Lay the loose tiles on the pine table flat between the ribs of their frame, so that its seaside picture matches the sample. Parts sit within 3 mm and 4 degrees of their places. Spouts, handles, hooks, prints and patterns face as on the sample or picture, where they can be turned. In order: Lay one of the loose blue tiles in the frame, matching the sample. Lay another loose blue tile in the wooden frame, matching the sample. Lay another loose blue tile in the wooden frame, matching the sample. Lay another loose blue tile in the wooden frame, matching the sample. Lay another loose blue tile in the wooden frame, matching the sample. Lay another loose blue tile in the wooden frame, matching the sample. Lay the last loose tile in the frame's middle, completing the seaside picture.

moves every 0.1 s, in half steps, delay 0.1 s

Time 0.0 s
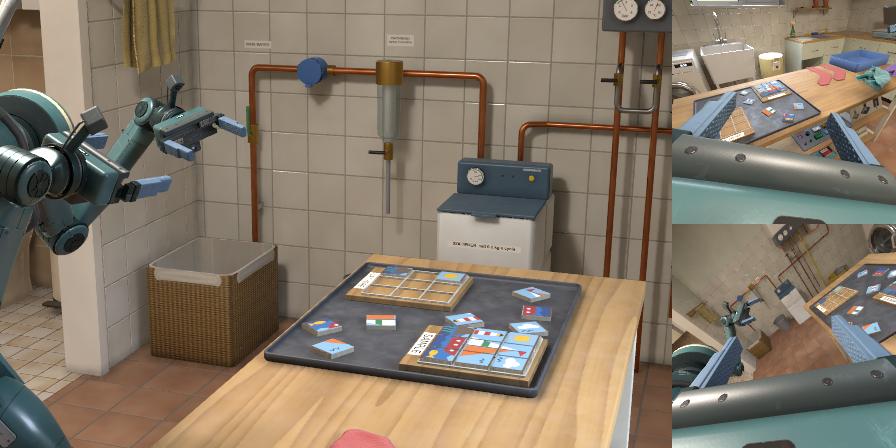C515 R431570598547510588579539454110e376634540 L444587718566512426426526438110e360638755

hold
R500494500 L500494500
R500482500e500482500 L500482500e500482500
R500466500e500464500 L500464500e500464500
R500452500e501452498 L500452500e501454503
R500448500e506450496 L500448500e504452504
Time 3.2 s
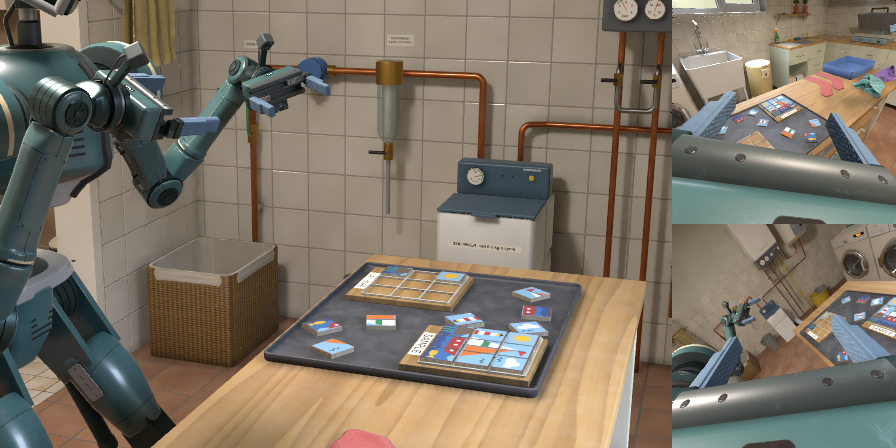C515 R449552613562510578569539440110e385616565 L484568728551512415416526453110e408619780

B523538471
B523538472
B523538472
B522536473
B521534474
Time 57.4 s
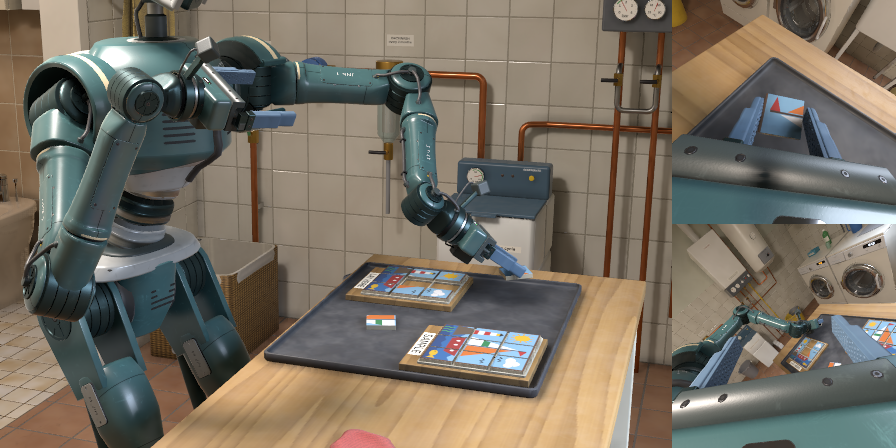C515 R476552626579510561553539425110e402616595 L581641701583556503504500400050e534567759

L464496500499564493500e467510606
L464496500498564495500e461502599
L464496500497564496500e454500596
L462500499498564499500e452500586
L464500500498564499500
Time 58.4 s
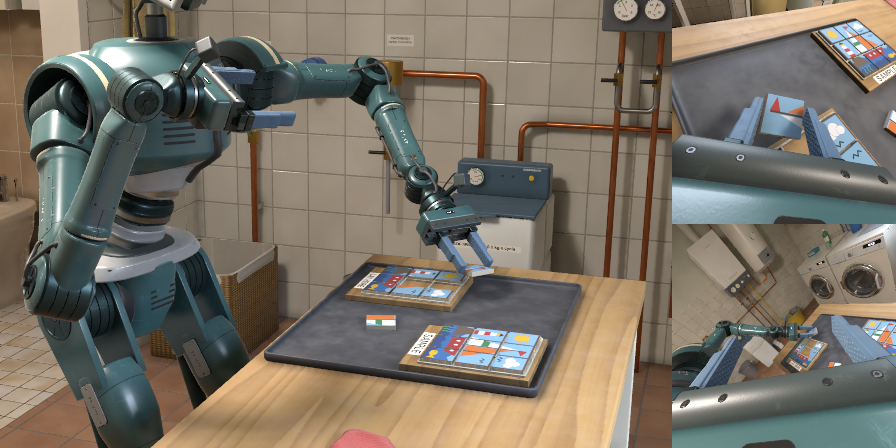C515 R476552626579510561553539425110e402616595 L562640700537553424410500456050e515568799

L465506503507560504500
L462506501510564503500
L461506498511564501500
L464508500509560500500
L468508502509554500500
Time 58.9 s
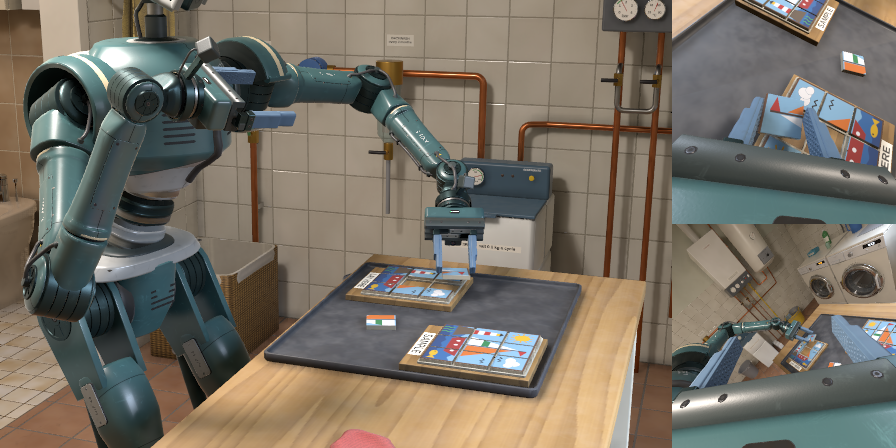C515 R476552626579510561553539425110e402616595 L553642701492560421401501511050e516572798

L477508502506538501500
L487504500504522500500
L493502501
L498500499500504500500
hold
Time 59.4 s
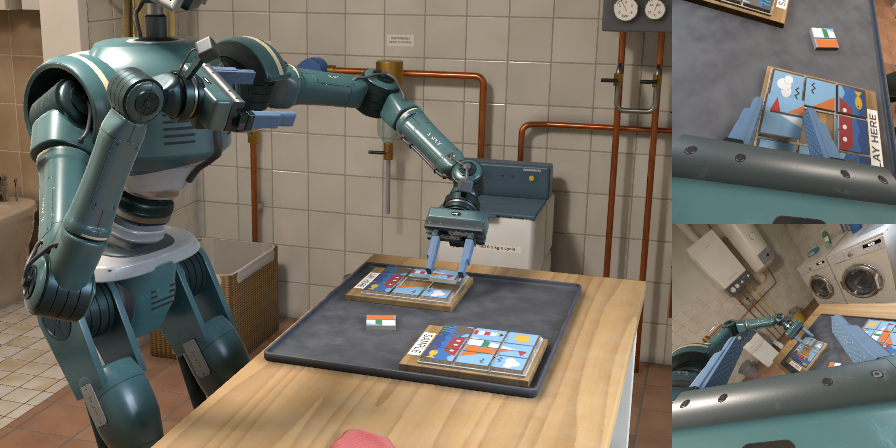C515 R476552626579510561553539425110e402616595 L549643701473564428406500535050e520574792

hold
hold
L497506501
L497510501500498500500
L500514500
L500516500
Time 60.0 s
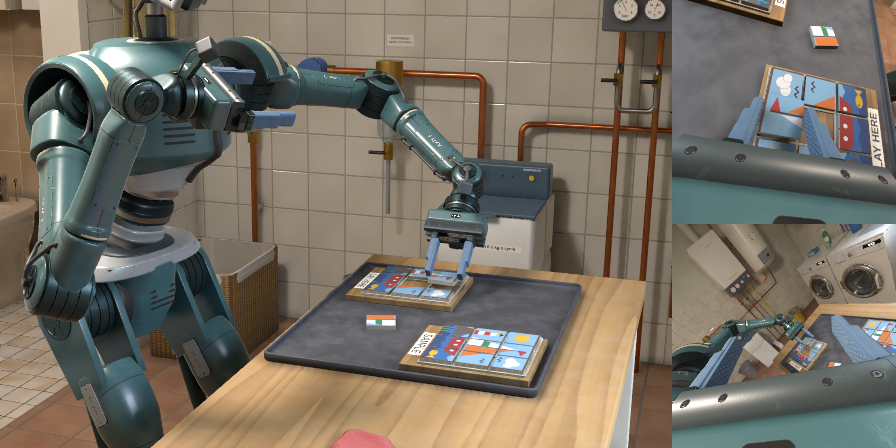C515 R476552626579510561553539425110e402616595 L548644701473563428406500535050e520575792

L500516500
L500514500
L500508500
L500504500
hold
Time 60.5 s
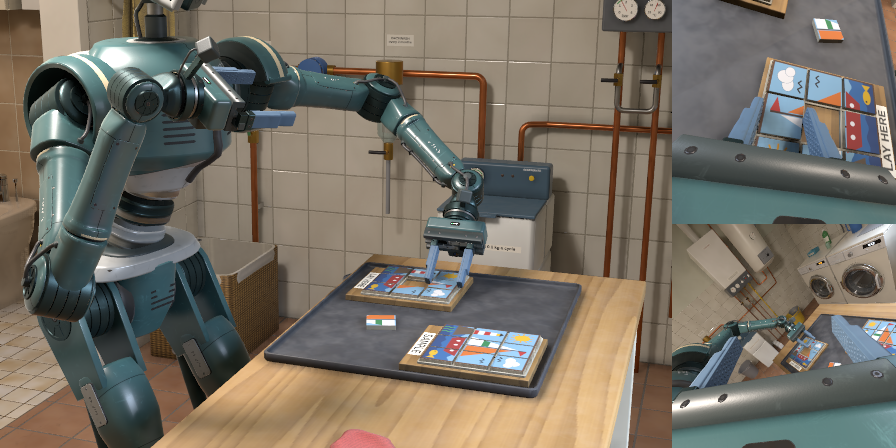C515 R476552626579510561553539425110e402616595 L548648701473563427406500535050e520576791

hold
L500500500500500500508
hold
hold
hold
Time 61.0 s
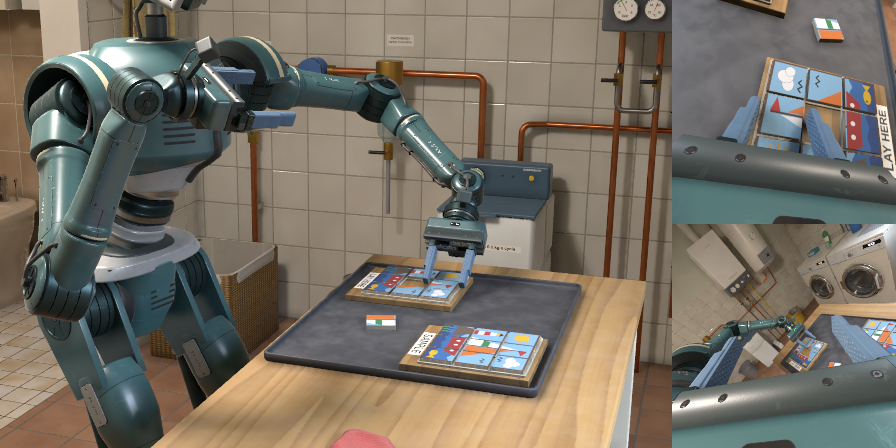C515 R476552626579510561553539425110e402616595 L548648701473563427406500535058e520576791

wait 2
L500498500
L501492498500500500508
L501480494
L499470484497498501500
L499464457489492504500
L497466427481488506500
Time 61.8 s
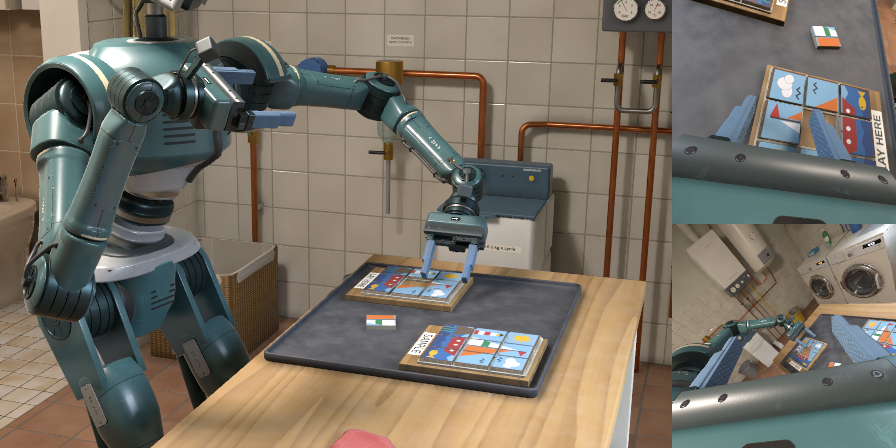C515 R476552626579510561553539425110e402616595 L548644700473563427406500534066e520575792

L488474404479486507500e518512469
L479484395481482506500
L463490401488480501500
L448498416498480499500
L445506441505484498500
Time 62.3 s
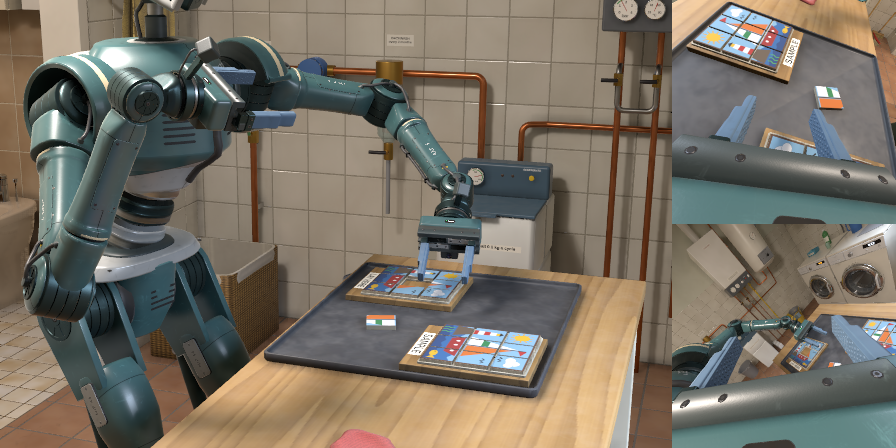C515 R476552626579510561553540425110e402616595 L544638676482550415402500521066e524578784

L446510460510488498500
L446510469512490499500
L445508472514490498500
L445512477516490499500
L446516482519490498500e524406386
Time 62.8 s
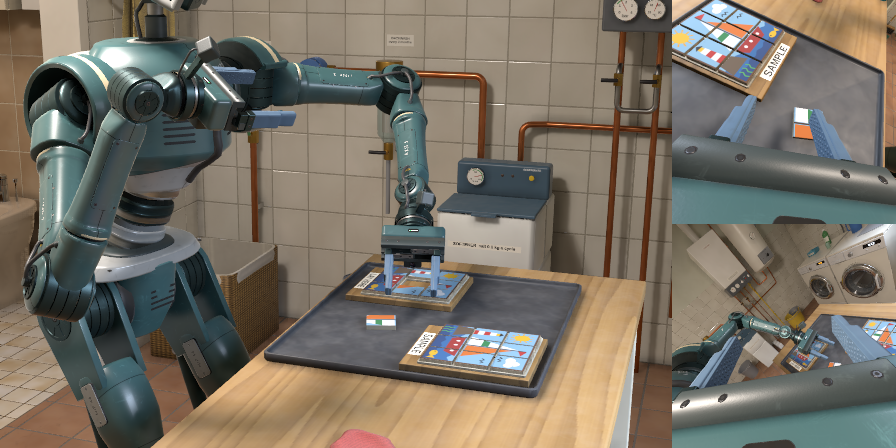C515 R476552626579510561553539425110e402616595 L529640664492557418400500509066e531567772

L454518490517490497500
L469514495513492497500
L481508497507496499500e501484467
Le501498494
hold
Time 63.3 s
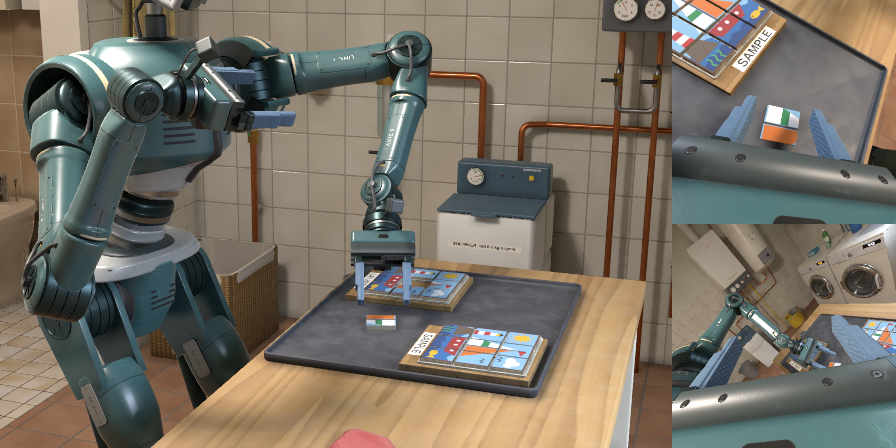C515 R476552626579510561553539425110e402616595 L518644662499566425400500502066e534552751

hold
hold
L499506502502502501500
L498514504
L497522505500504500500
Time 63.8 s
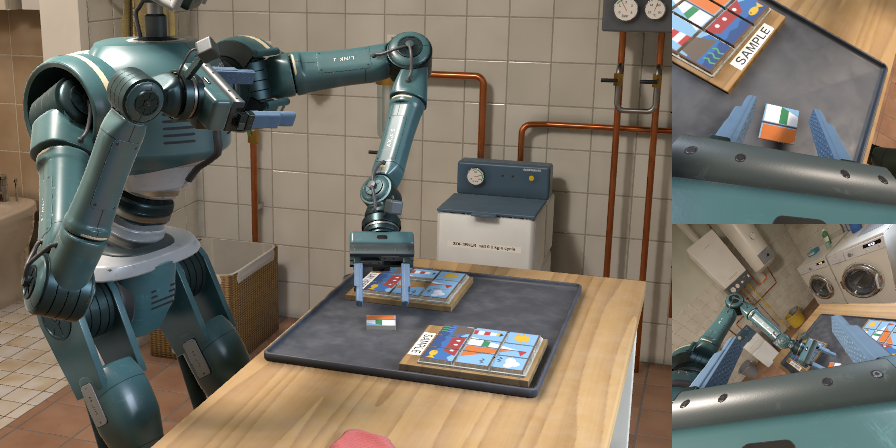C515 R476552626579510561553539425110e402616595 L518645662498567426400500503066e534552751

L497526505
L498524504500502500500
L500518500
L500510500
L500504500
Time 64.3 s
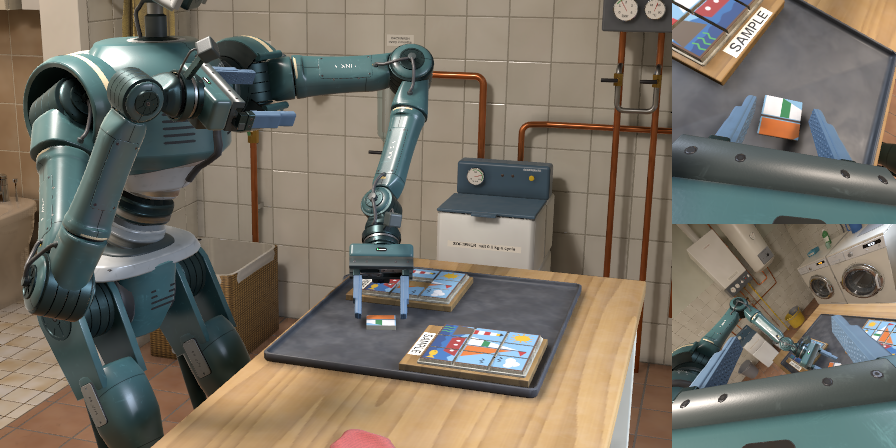C515 R476552626579510561553539425110e402616595 L517650662497567426400500504066e535558752

hold
hold
L500502500
L500504500500500500482
hold
hold
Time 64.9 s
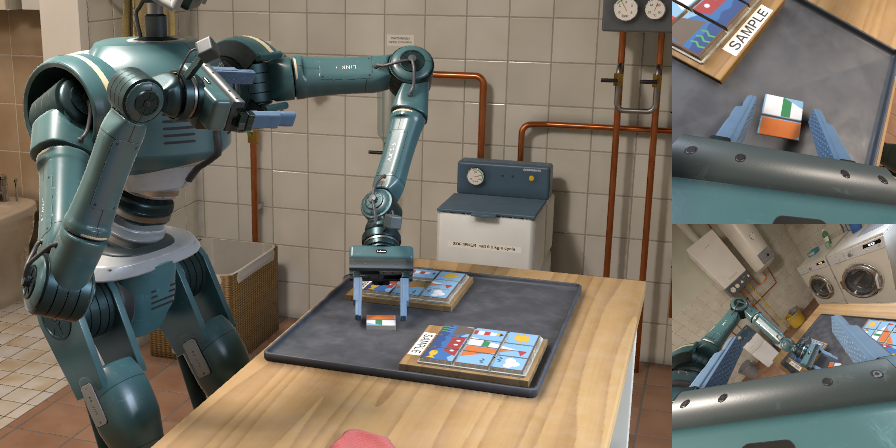C515 R476552626579510561553539425110e402616595 L517651662497567426400500504061e535559752

hold
hold
hold
L500494500
L500488500
L501474503500496500500
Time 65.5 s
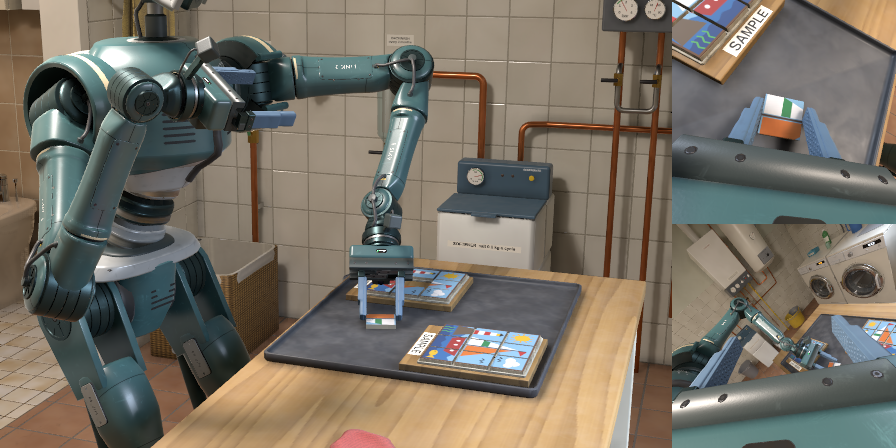C515 R476552626579510561553539425110e402616595 L517650662497567426400500504049e535558752

L503462504500490500500e496468507
L508458511500476500500e495470511
L512468520500460500500e497482519
L516482530500444500500e500514527
L518492536500434500500e501552534
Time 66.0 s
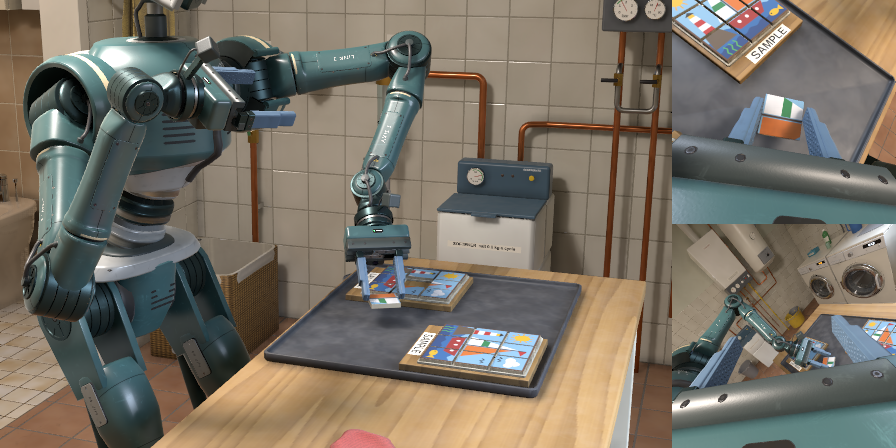C515 R476552626579510561553539425110e402616595 L519642666513567427402500482049e534552754

L520500541501428498500e504562520
L521502542501428498500
L521500542501428498500
L521498542501428498500
L520500541501428498500
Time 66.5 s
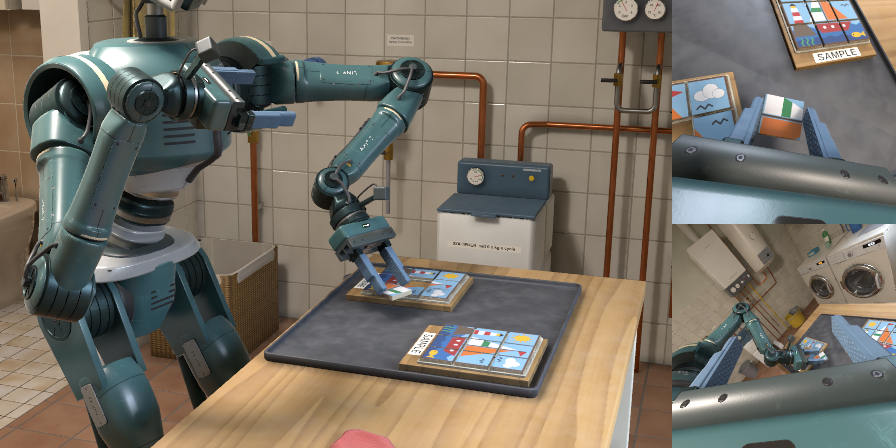C515 R476552626579510561553540425110e402616595 L524641677555568450433500426049e535564756

L520500541499428497500
L520500541499426497500
L519498543501426498500e494534459
L519498543501428498500e494528468
L517498542501428498500e493528474
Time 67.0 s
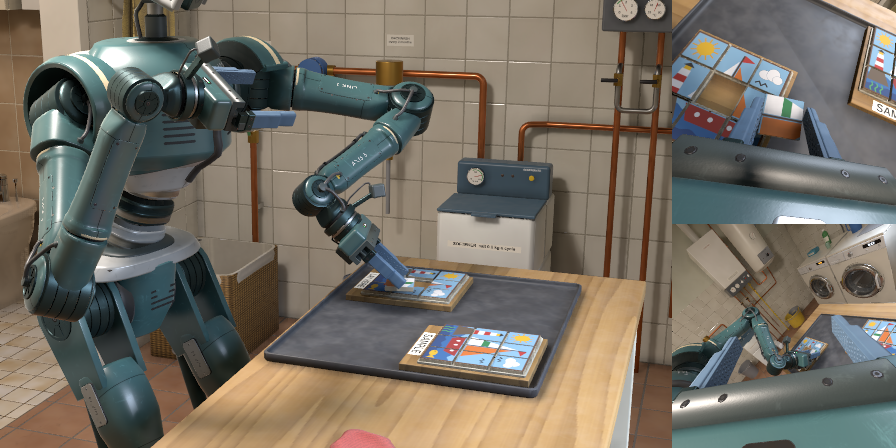C515 R476552626579510561553539425110e402616595 L529641688574567495493500400049e534575745

L516500544500428500500e495508470
L515500541500428500500e500484469
L517498542501428498500e502468470
L515500541501428498500e502466474
L515502541500428500500e502460479
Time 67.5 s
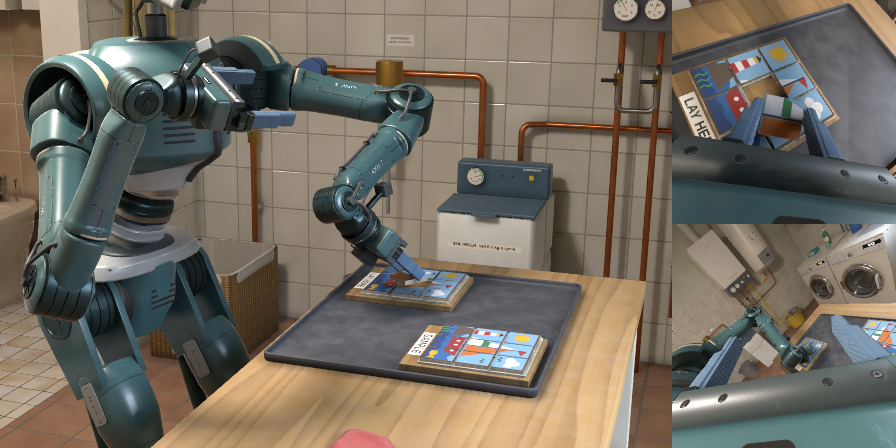C515 R476552626579510561553539425110e402616595 L534641699561567542556500417049e534575737

L512504539500430500500e502462487
L511504537500436500500e501474494
L507506530500446500500e501494503
L505504521500464500500
L504502511500482500500
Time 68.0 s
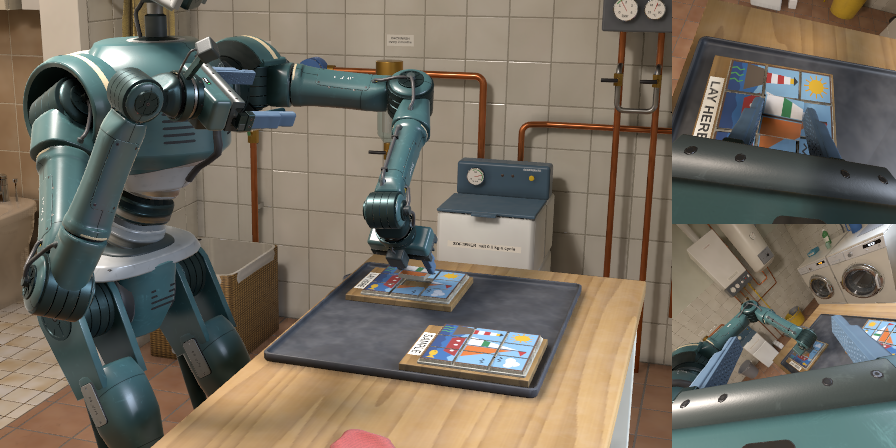C515 R476552626579510561553539425110e402616595 L537643708529567568592500461049e534568734

hold
hold
L500500500500500500500
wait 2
L499504502
L499510502
L499514502
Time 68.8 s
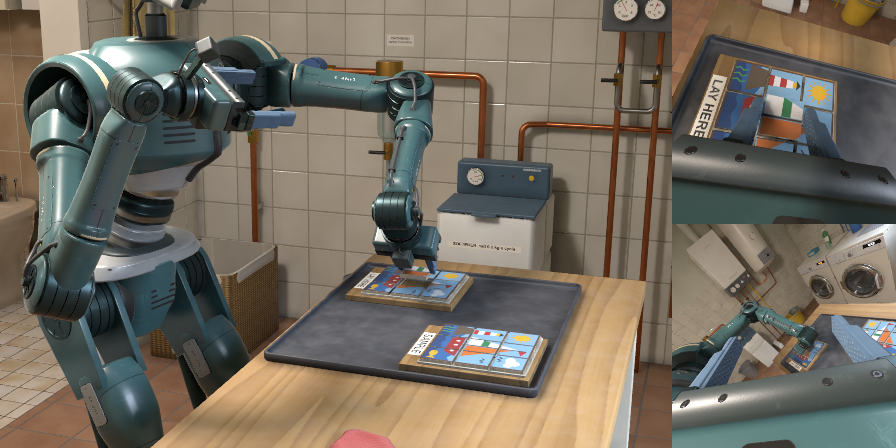C515 R476552626579510561553539425110e402616595 L537643709526567570594500465049e534569736

L499516502500502500500
L499514502
L500512500
L500508500
L500504500
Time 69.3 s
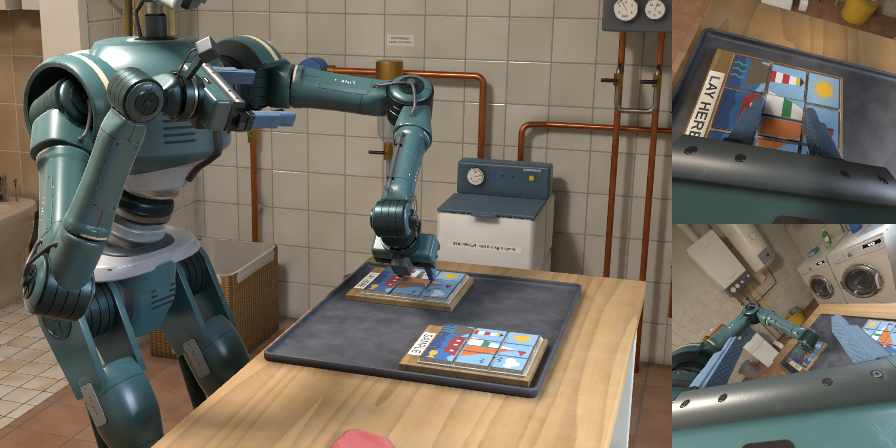C515 R476552626579510561553539425110e402616595 L537647710526567569594500465049e534571735

hold
hold
L500500500500500500504
hold
hold
hold
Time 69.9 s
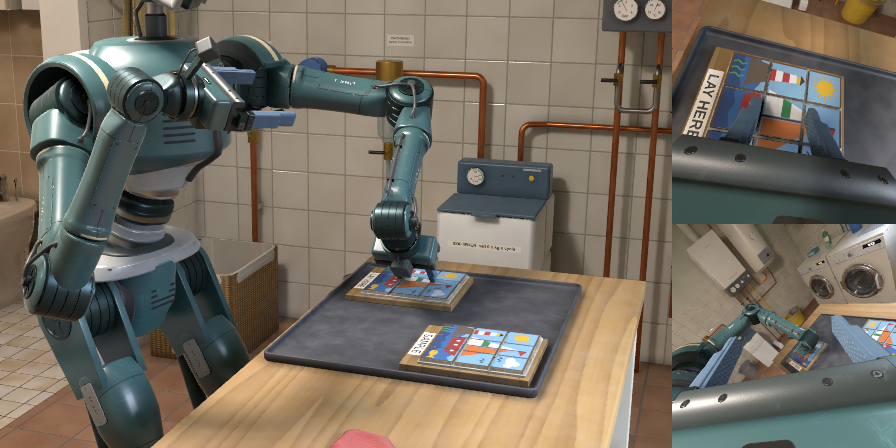C515 R476552626579510561553539425110e402616595 L537647710526567569594500465053e534571735

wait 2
L500498500
L500492500500500500522
L501480503
L502468505500500500531
L505458512
L508452515500500500529e505458521
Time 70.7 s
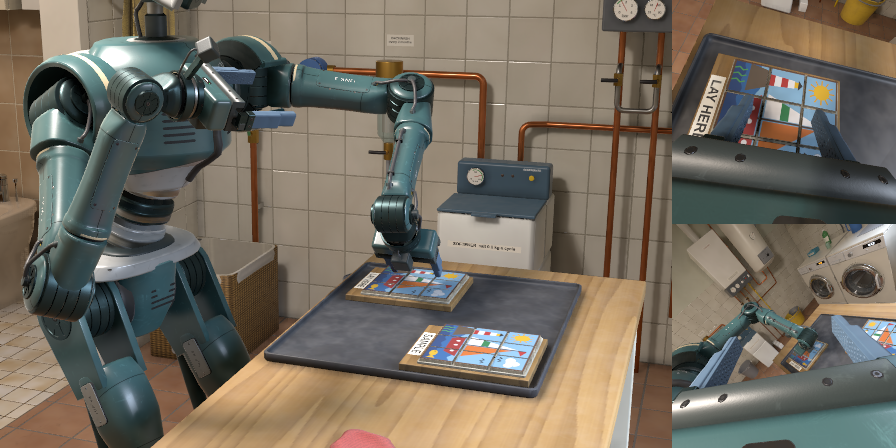C515 R476552626579510561553539425110e402616595 L537643710526567569593500465077e534569737

L508450520e503456521
L508452520500500500515e502454523
L506456519e501460525
L505462516e500472522
L504476511e500484518
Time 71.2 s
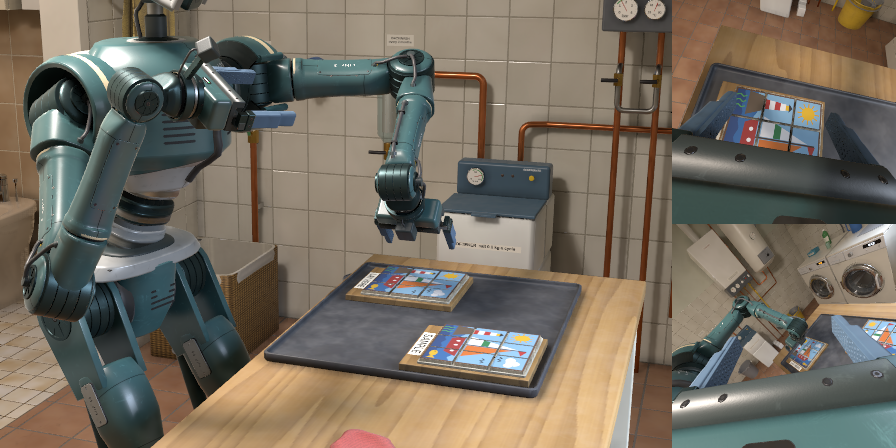C515 R476552626579510561553539425110e402616595 L539631715527567569593500464110e535558743

L504488506e499490506
Le500496504
L500498500
hold
hold
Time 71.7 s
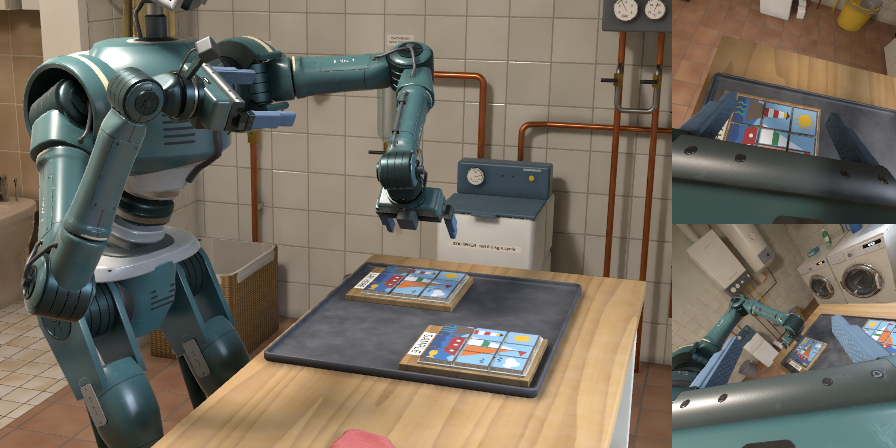C515 R476552626579510561553539425110e402616595 L539627717527567569593500464110e535556745

hold
hold
hold
hold
hold
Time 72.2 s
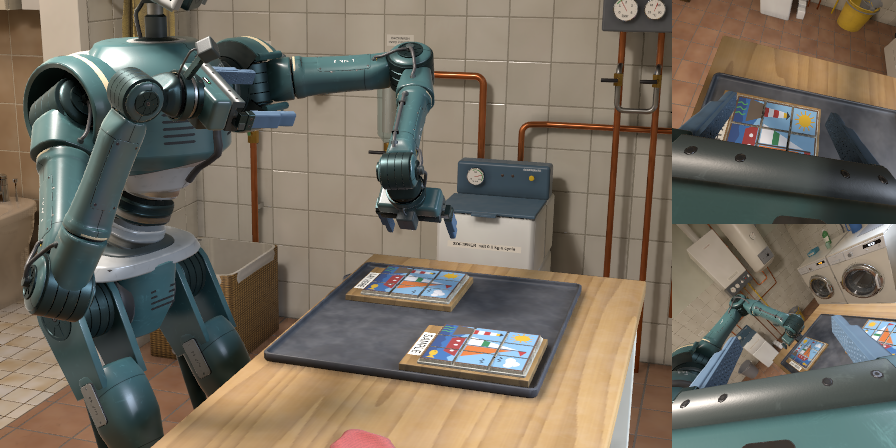C515 R476552626579510561553539425110e402616595 L539627717527567569593500464110e535556745

hold
hold
hold
hold
hold
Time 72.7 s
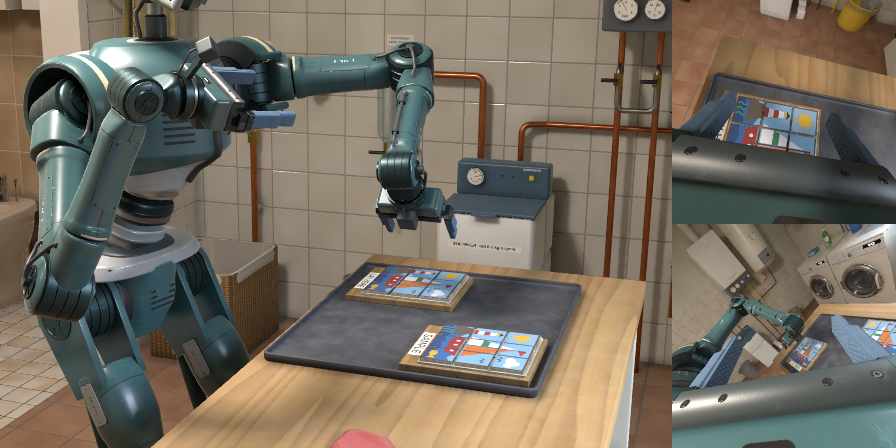C515 R476552626579510561553539425110e402616595 L539627717527567569593500464110e535556745

done
